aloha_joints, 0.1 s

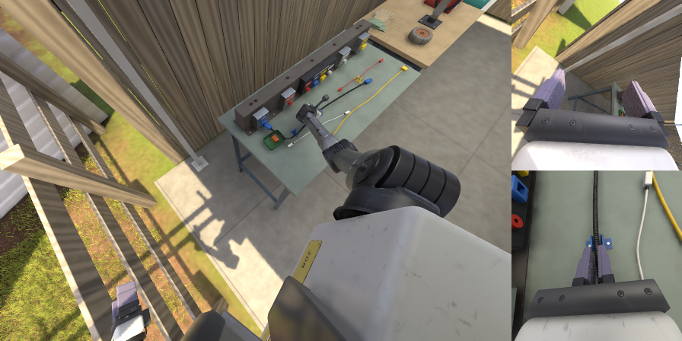R joints 2 33 27 52 -29 -57 -92, 259 -801 44, -19 -79 -58, -97 23 0, 9. L joints -17 6 18 131 -123 52 4, 412 276 280, 88 -41 -24, -14 -70 70, 94. Torso joints 576. Base. Head -57 69. Camera 190 -47 839, 20 -30 -93, -84 -54 0
[-0.299, 0.099, 0.319, 2.279, -2.142, 0.914, 0.073, 1.00, 0.033, 0.576, 0.479, 0.902, -0.506, -0.992, -1.603, 0.10, 0.576, 0.000, 0.000, 0.000, -0.999, 1.200]

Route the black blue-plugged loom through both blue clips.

[-0.298, 0.099, 0.318, 2.279, -2.142, 0.914, 0.072, 1.00, 0.070, 0.589, 0.494, 0.833, -0.427, -0.966, -1.656, 0.00, 0.576, 0.000, 0.000, 0.000, -0.996, 1.200]
